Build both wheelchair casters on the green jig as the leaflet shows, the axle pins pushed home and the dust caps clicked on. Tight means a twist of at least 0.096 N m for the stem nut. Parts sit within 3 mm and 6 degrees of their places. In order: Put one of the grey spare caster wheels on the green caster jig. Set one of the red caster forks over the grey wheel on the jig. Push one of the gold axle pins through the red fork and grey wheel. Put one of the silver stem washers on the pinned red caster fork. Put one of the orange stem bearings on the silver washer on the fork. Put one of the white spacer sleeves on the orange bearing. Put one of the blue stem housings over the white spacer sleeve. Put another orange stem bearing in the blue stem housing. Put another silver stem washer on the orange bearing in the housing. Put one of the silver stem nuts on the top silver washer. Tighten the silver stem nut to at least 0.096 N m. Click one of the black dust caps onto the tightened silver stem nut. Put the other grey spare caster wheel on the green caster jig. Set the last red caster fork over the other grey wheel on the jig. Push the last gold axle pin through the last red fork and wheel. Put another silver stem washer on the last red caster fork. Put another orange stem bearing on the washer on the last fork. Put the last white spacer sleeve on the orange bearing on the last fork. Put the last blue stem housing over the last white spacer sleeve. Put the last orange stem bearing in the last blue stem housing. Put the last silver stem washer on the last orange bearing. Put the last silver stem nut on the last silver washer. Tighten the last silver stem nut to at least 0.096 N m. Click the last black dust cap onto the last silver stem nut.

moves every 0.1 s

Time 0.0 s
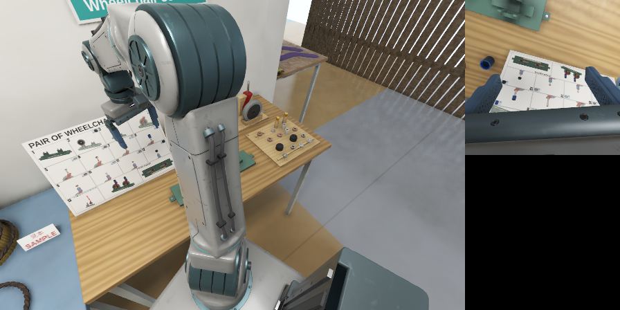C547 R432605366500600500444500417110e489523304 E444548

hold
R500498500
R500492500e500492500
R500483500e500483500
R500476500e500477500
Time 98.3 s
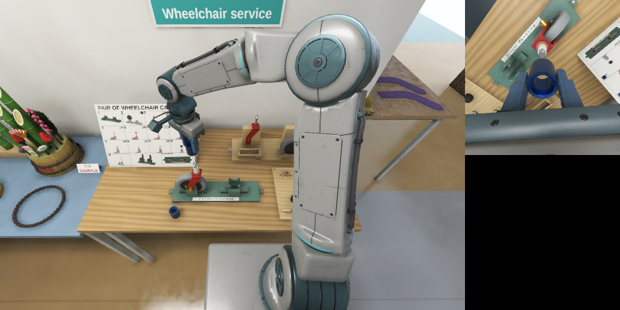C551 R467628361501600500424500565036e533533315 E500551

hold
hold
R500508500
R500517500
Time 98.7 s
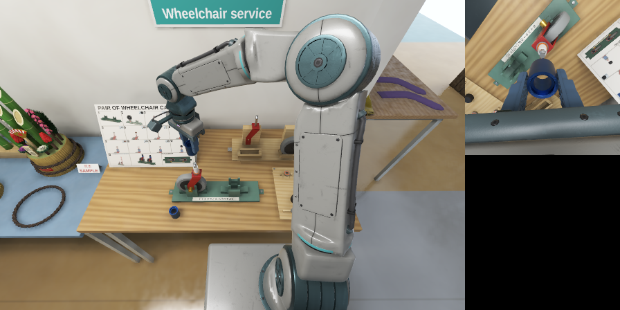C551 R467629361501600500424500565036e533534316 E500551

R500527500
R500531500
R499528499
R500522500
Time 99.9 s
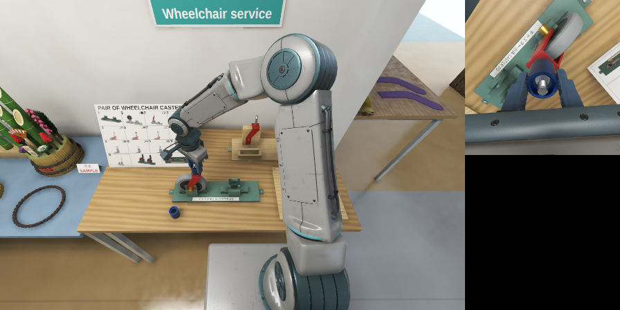C551 R467657361501600500424501565036e527544328 E500551

R500505500
hold
hold
R501501500500500500515
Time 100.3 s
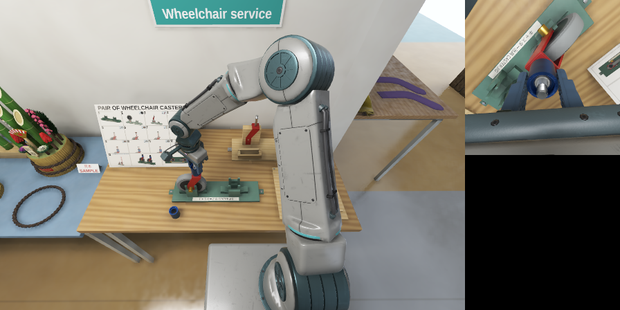C551 R467659361500600500424500565037e527544329 E500551

hold
hold
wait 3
R500491500
R500481500e507494494
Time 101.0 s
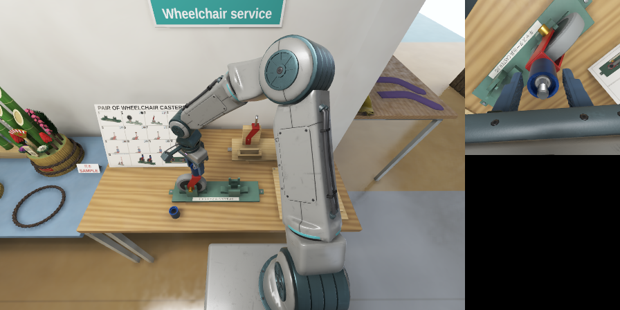C551 R467658361500600500424500565051e527544328 E500551

R502466500
R508458500
R524464501
R541480502
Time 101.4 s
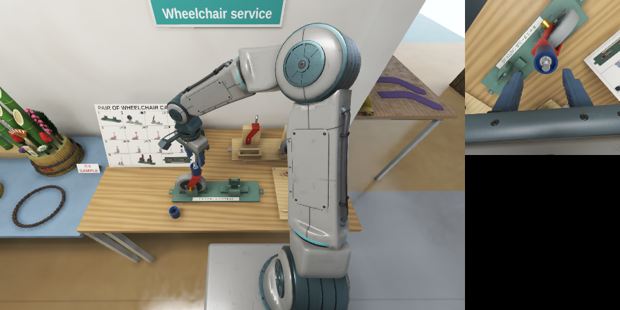C551 R471643361500600501424500564051e533537321 E500551

R556502503e531490485
R562518504
R566528504
R566529504500500500493
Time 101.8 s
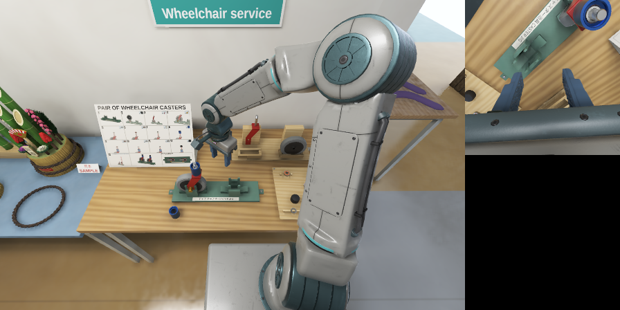C551 R495648362500600500424500565051e545534316 E500551

R566529503e529504500
R566528503e530506502
R566528503e530508503
R565528503e530510504
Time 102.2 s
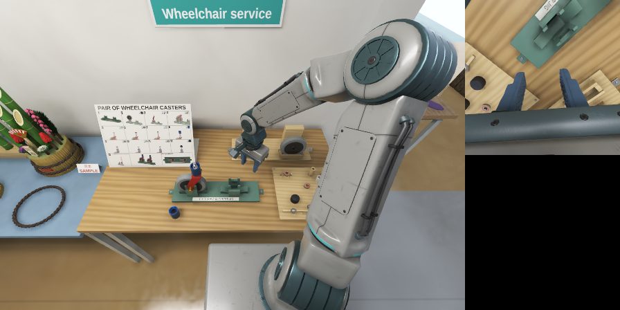C551 R521660363500600500424500565044e557536316 E500551

R565529503500500499500e531513505
R565529504e533515505
R566529504
R566528504
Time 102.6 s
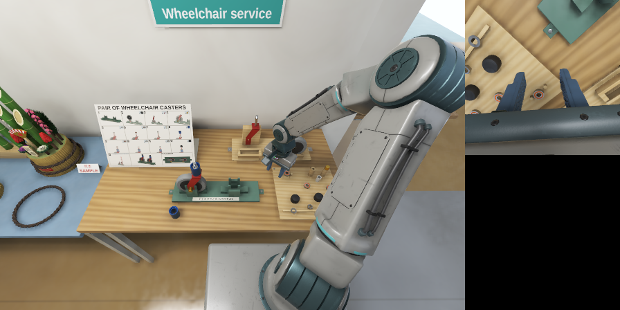C551 R548672364500600500424500565044e570542318 E500551

R566528503
R564528503e538524501
R561527503
R556524503
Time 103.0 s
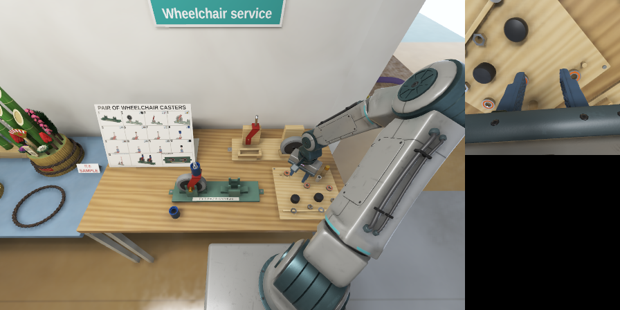C551 R573683365500600499424500564044e586551318 E500551

R541517503
R526511501
R512505501
hold
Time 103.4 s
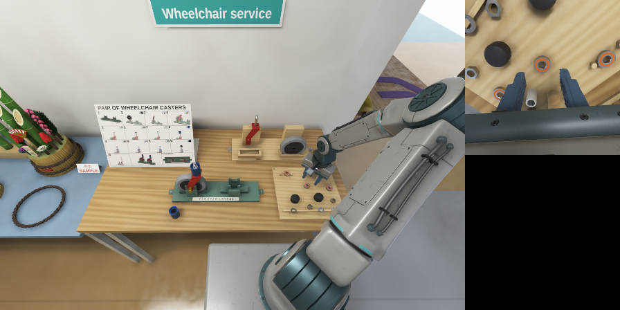C551 R586688365500600500424500564044e592556317 E500551

hold
hold
hold
R500506500
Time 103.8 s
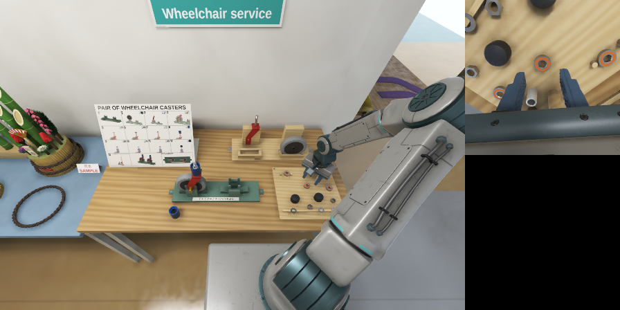C551 R586688366500600500424500564044e592556318 E500551

R500513500
R500522500
R499526500e503518514
R499522500
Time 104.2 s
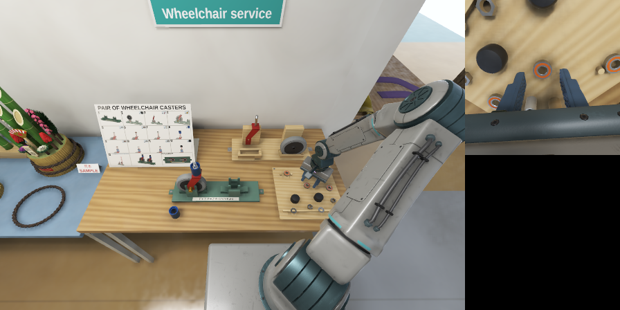C551 R586696366500600500424500564044e593561322 E500551

R500514500
R500506500
hold
hold
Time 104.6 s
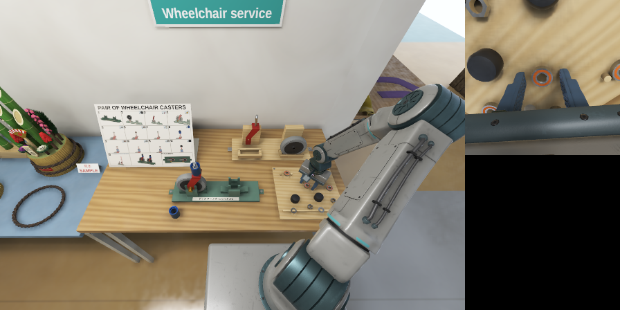C551 R586700366500600500424500564044e593564324 E500551

R500500500499500500460
R500500500499500500460
R500500500500500500467
hold
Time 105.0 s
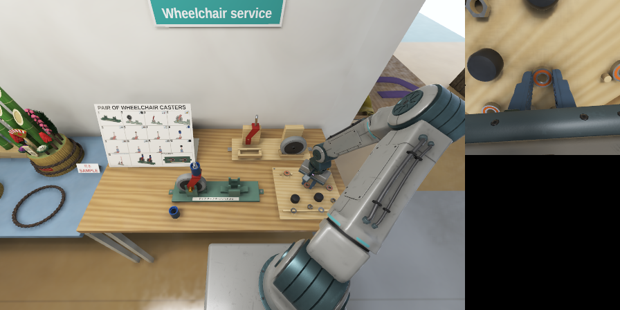C551 R586700366500600499424501564025e593564324 E500551

hold
hold
R500491500
R497482500
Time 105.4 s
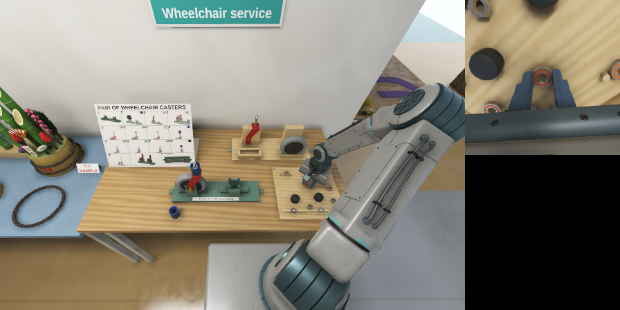C551 R586698365500600499424501564025e593563323 E500551

R486470499
R470464498
R452462498
R439466497e465471497
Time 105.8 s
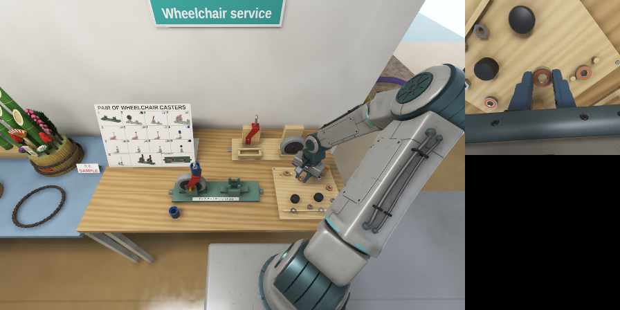C551 R572684365501600500424501565025e585552320 E500551

R433469496e463474499
R432470496e463477498
R432470496e463479497
R432470496e464482496
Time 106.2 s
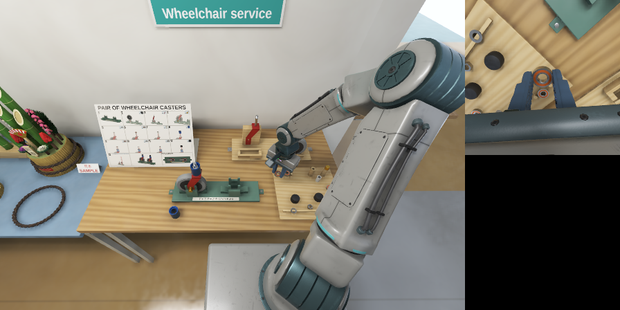C551 R545672364501600500424501565025e570542319 E500551

R432470496e465484495
R432470497e467486495
R433470497e468489496
R433469497e469491497
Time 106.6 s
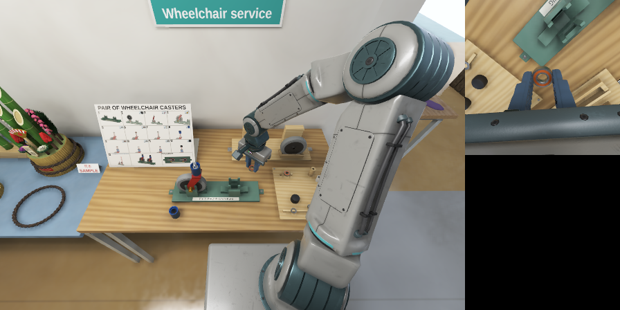C551 R518659363501600500424501565025e556536317 E500551

R433470496e470493498
R432470496e471496500
R432470497e472499502
R433469497e472501504
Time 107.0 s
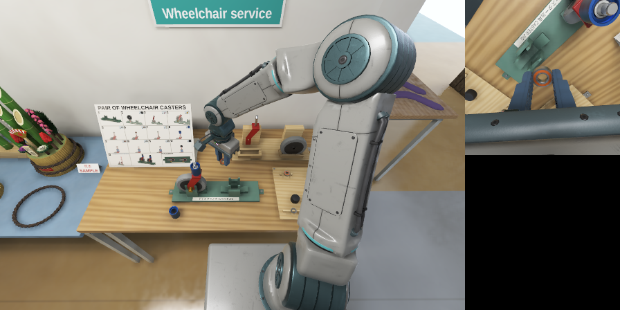C551 R490647362501600500424501565025e544534317 E500551

R436471497e472503505
R442474497e474504506
R457481497e480504506
R472487498
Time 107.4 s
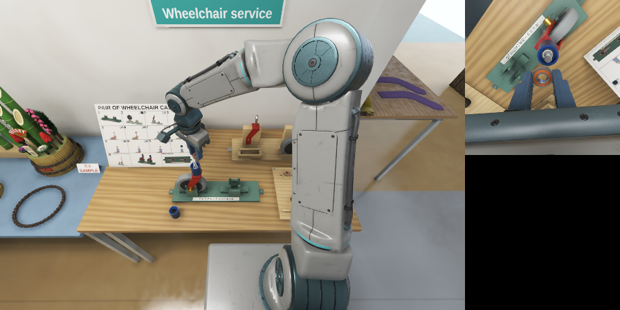C551 R469638361501600500424501565025e534536319 E500551

R488494500
R496498500
hold
hold
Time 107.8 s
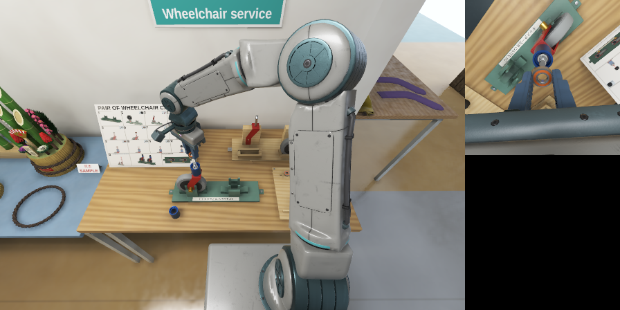C551 R467637361501600500424501565025e532536319 E500551

hold
R500506501
R500513501
R501521500
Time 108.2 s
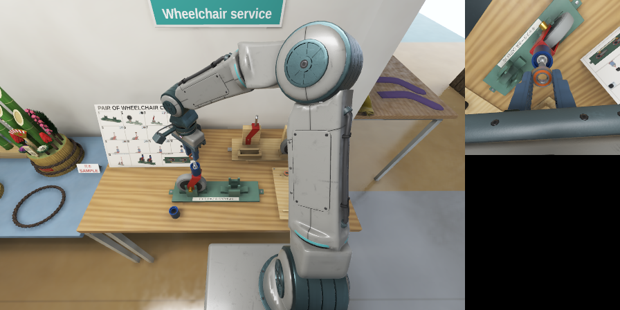C551 R467640361501600500424501565025e531537320 E500551

R501524499
R500520500
R500515500
R500513500
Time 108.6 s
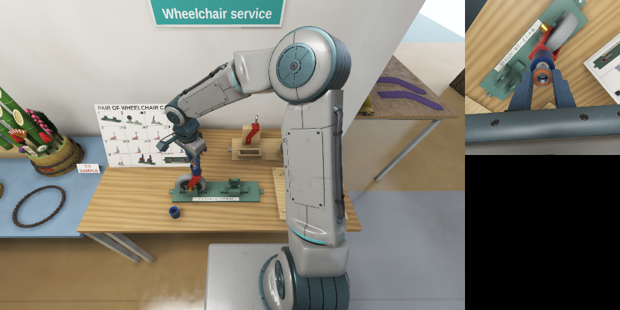C551 R467648361501600500424501565025e530540324 E500551

R500514500
R500512500
R500509500
R500505500
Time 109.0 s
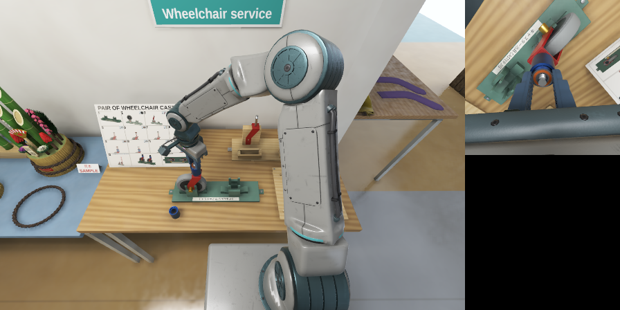C551 R467652361501600500424501565025e528541326 E500551

hold
hold
R500501500500500500511
hold
hold
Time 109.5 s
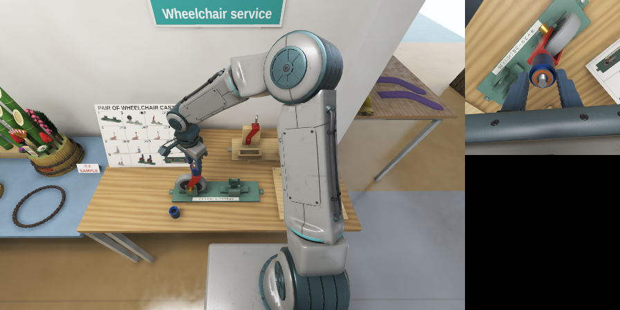C551 R467653361501600500424501565036e528542326 E500551

hold
R501497500e503501501
R500494500
R500493500500500500481
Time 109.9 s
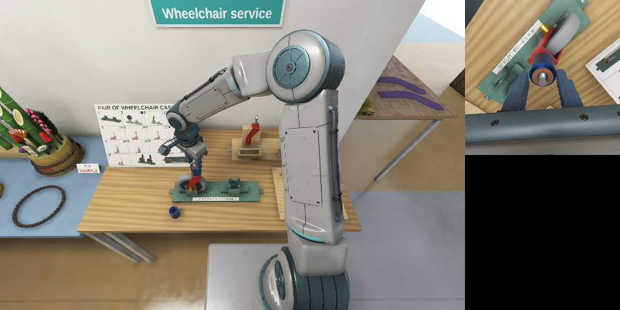C551 R467651361501600500424501565036e529542326 E500551

hold
hold
hold
R501501500
R501504500
